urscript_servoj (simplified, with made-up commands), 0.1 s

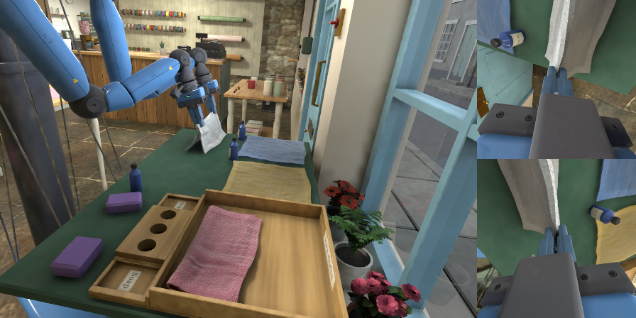R joints -54 21 95 -14 -104 -41, 424 161 891, 30 1 -95, 95 0 30, 9. L joints 28 -1 124 8 -107 -114, 425 361 891, 30 0 -95, -95 0 -30, 5. Torso joints 663. Base. Camera 704 -777 1189, -12 91 -40, 99 16 6
right: servoj([-0.9355, 0.3649, 1.6502, -0.2501, -1.8170, -0.7215])
right: rq_move(230)
left: servoj([0.4805, -0.0256, 2.1709, 0.1473, -1.8730, -1.9913])
left: rq_move(242)
set_torso([0.663])
set_base([0.000, 0.000, 0.0000])

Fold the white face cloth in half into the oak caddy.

right: servoj([-0.9409, 0.3477, 1.7412, -0.3142, -1.8434, -0.7547])
right: rq_move(235)
left: servoj([0.4656, -0.0314, 2.2444, 0.1775, -1.8785, -1.9658])
left: rq_move(243)
set_base([0.000, 0.000, -0.0002])
